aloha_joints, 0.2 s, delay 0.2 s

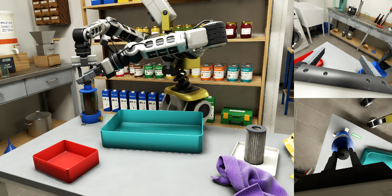R joints 115 -9 -124 50 -45 81 152, 520 44 195, -1 0 -100, -97 24 1, 37. L joints 124 68 -129 110 60 -17 -137, 574 253 255, 83 -39 -39, -43 -90 0, 110. Torso joints 369. Base. Camera 759 1150 421, -43 -86 -28, -89 46 -5
[2.168, 1.178, -2.244, 1.917, 1.043, -0.298, -2.384, 1.00, 2.015, -0.162, -2.172, 0.876, -0.792, 1.408, 2.645, 0.33, 0.369, 0.000, 0.000, 0.000]

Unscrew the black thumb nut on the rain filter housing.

[2.167, 1.178, -2.244, 1.916, 1.043, -0.298, -2.384, 1.00, 1.961, -0.129, -2.046, 0.875, -0.930, 1.454, 1.782, 0.24, 0.369, 0.000, 0.000, 0.000]
